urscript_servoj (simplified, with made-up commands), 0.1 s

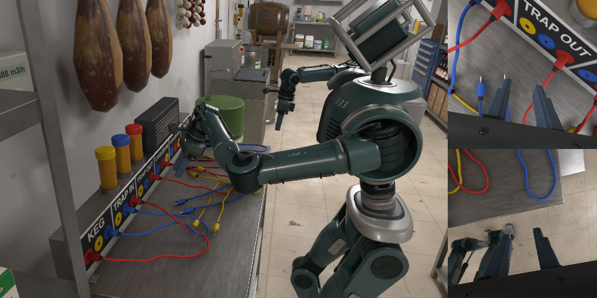R joints 75 102 -74 138 89 -82 36, 290 -376 140, 14 1 -99, 0 -100 -1, 32. L joints 73 11 -71 77 43 -98 83, 589 58 115, 41 20 -89, 44 -90 0, 32. Torso joints 439. Base. Camera 273 1003 647, 16 -90 -42, -98 -19 3
right: servoj([1.3060, 1.7883, -1.2867, 2.4000, 1.5544, -1.4283, 0.6213])
right: rq_move(180)
left: servoj([1.2813, 0.1894, -1.2476, 1.3427, 0.7548, -1.7151, 1.4565])
left: rq_move(180)
set_torso([0.439])
set_base([0.000, 0.000, 0.0000])

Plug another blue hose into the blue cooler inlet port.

left: servoj([1.2513, 0.1833, -1.2469, 1.3499, 0.7158, -1.7777, 1.5972])
